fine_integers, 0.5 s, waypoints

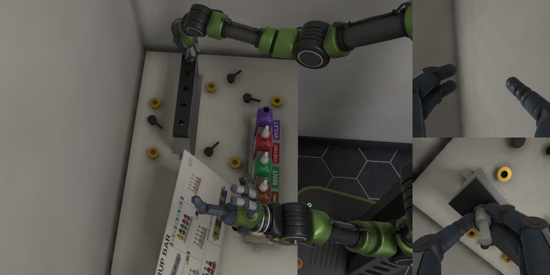R 738 -288 192, -5 2 -100, -91 41 5, 9, tips 0 -14 145, 12 13 147, -12 11 147. L 462 322 691, 45 12 88, 85 23 -47, 63, tips 0 41 146, 12 -40 147, -12 -40 146. Base. Camera 393 579 1548, 13 -39 -91, -96 -29 -1
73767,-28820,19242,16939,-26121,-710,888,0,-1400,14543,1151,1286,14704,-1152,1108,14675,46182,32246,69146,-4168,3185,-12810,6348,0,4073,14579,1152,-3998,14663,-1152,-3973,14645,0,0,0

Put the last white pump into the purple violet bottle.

73807,-28880,22141,16938,-26123,-708,0,0,-500,14243,1151,424,14403,-1152,648,14428,46164,32235,69155,-4183,3187,-12811,6345,0,4067,14584,1152,-3974,14664,-1151,-3939,14642,-13,-2,0
